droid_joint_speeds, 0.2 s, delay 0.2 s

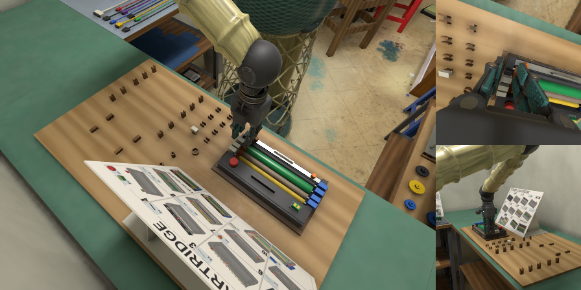R joints 110 5 60 100 -72 -60 -87, 641 180 71, 0 0 -100, 15 99 0, 29. Torso joints 619. Camera 986 290 585, -45 -26 -85, -51 86 1

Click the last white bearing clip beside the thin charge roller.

[0.10, 0.05, 0.04, 0.05, 0.08, -0.05, -0.04, 0.74, 0.000]
